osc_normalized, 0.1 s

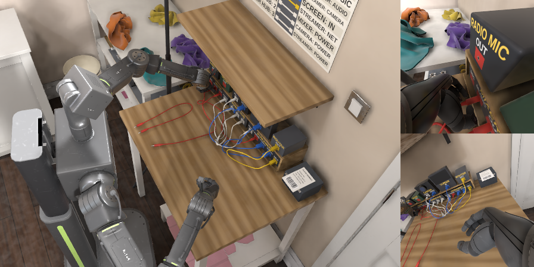R 428 -124 185, -21 86 -47, 91 0 -41, 18, tips 12 24 105, 20 55 105, 5 54 106, -8 34 56, -18 33 50. L 639 463 30, 60 -11 -79, 30 -88 35, 10, tips 14 -23 90, 14 -55 92, 6 -36 62, -8 -34 54, -18 -33 48. Base. Camera 185 -823 1395, 19 59 -78, 97 -25 4

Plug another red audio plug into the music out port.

[0.000, 0.000, 0.000, 0.000, 0.000, 0.000, 0.55, 0.000, 0.000, 0.000, 0.000, 0.000, 0.000, 0.000, 0.000, 0.000, 0.000, 0.000, 0.000, 0.000, 0.000, 0.000, -0.057, -0.003, 0.052, 0.000, 0.000, 0.000, 0.74, 0.000, 0.000, 0.000, 0.000, 0.000, 0.000, 0.000, 0.000, 0.000, 0.000, 0.000, 0.000, 0.000, 0.000, 0.000, 0.000, 0.000, 0.000]
